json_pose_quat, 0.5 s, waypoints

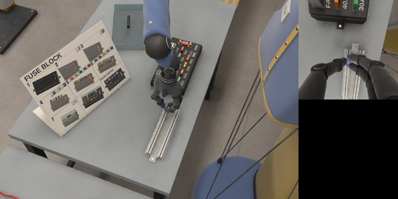R 472 -81 65, 0 0 -100, -97 25 0, 5, tips 0 -14 176, 15 13 178, -15 13 178. Base. Camera 462 737 1251, 6 -58 -81, -99 -10 0
{"arm": {"position": [0.472, -0.081, 0.065], "rotation": [0.001, -0.614, 0.789, 0.002], "gripper": 0.005, "thumb": [0.000, -0.014, 0.176], "index": [0.015, 0.013, 0.178], "middle": [-0.015, 0.013, 0.178]}, "base": [0.000, 0.000, 0.000]}

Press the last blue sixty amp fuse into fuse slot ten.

{"arm": {"position": [0.464, -0.111, 0.126], "rotation": [0.000, -0.614, 0.789, 0.001], "gripper": 0.000, "thumb": [0.000, -0.009, 0.174], "index": [0.015, 0.008, 0.176], "middle": [-0.015, 0.008, 0.176]}}
